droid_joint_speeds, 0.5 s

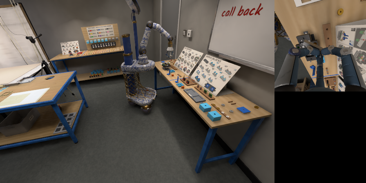R joints -32 15 -23 117 9 49 23, 440 87 873, 1 2 -100, 95 -31 1, 6, tips 0 -10 133, 10 6 133, -11 5 134. Torso joints 431. Base. Camera 429 -1674 1392, -25 81 -53, 97 24 -9

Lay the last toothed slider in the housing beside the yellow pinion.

[0.11, 0.11, -0.30, 0.29, 0.25, -0.32, 0.83, 1.00, 0.000, 0.000, 0.000, 0.000, 0.000, 0.000, 0.000, 0.000, 0.000, -0.001, 0.000, 0.000, 0.000]
